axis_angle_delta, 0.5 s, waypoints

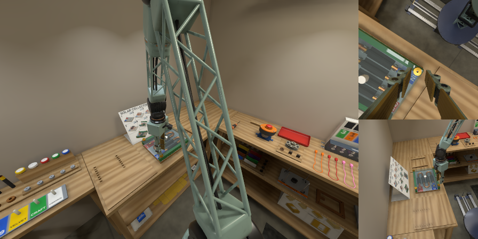R 561 -195 136, 1 0 -100, -40 91 0, 41. Base. Camera 44 146 759, 60 -60 -53, -71 -71 0

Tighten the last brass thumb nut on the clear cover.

position: -4.1 0.1 6.8; rotation: 0.34 0.94 0.02 0.3; gripper: 7.0
